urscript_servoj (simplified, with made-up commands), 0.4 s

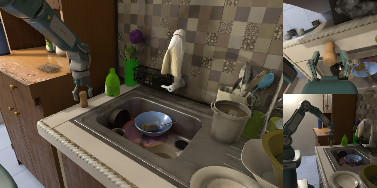R joints -17 29 102 0 49 -59, 500 151 47, -1 0 -100, 97 -24 -1, 54. Base. Camera 61 -478 420, 73 52 -43, 59 -80 4
servoj([-0.3022, 0.5098, 1.7847, 0.0019, 0.8552, -1.0228])
rq_move(59)
set_base([0.000, 0.000, 0.0000])

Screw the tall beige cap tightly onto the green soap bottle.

servoj([-0.3026, 0.5126, 1.7884, 0.0008, 0.8486, -1.0217])
rq_move(205)
set_base([0.000, 0.000, -0.0001])
